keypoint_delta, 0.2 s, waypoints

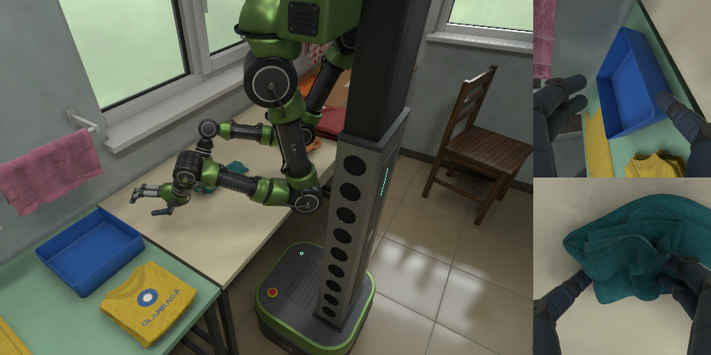R -255 811 983, 3 100 7, 47 -7 88, 65, tips 0 -39 145, 12 43 146, -12 42 146. L -397 678 730, -89 44 8, 45 88 14, 70, tips 0 44 146, 12 -44 147, -12 -43 147. Base. Camera 979, -2 62 78, 100 3 0

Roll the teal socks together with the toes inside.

R500502499510498518490502478t500505500i500494500m500494500 L499500499504504502499497501t500500500i500500500m500500500 B500500500
